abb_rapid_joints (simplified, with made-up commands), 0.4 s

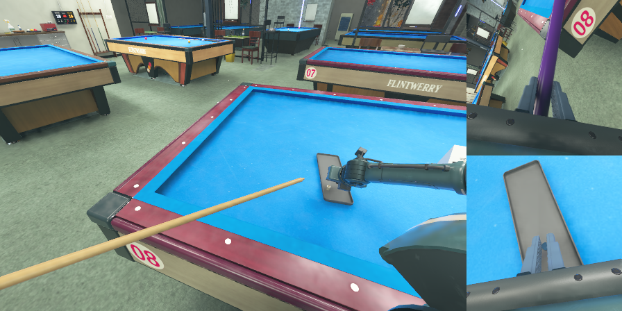R joints 64 84 -97 91 32 -43 -89, 447 -620 48, 48 -49 -73, -71 -70 0, 10. L joints 115 99 -134 71 -14 66 -172, 403 548 178, 66 -65 -38, -50 -1 -87, 23. Torso joints 372. Base. Head -24 36. Camera 110 -35 555, 74 -33 -59, -41 -91 0
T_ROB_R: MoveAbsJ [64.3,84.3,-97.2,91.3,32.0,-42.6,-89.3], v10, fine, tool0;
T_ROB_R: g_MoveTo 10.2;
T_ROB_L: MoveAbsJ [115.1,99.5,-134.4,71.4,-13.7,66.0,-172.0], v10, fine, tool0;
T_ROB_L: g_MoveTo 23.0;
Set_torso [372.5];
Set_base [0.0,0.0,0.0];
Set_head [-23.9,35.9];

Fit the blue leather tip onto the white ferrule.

T_ROB_R: MoveAbsJ [63.3,84.1,-96.6,98.5,28.0,-48.7,-83.7], v100, fine, tool0;
T_ROB_R: g_MoveTo 0.0;
T_ROB_L: MoveAbsJ [115.0,99.8,-133.6,71.8,-14.7,65.7,-171.8], v10, fine, tool0;
T_ROB_L: g_MoveTo 0.5;
